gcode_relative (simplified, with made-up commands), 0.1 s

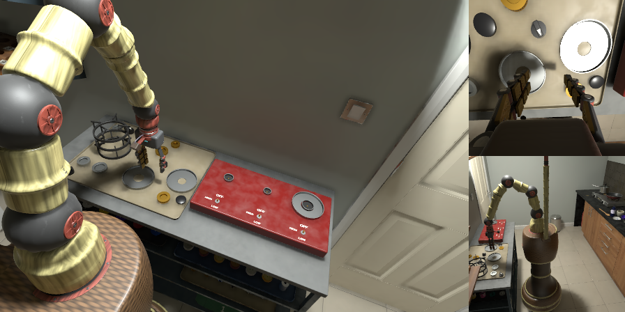R 502 47 105, 1 -1 -100, -4 -100 1, 69. Base. Camera -166 -377 912, 72 11 -68, 28 -95 14

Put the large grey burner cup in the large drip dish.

G91 G1 X-3.3 Y23.2 Z-1.4
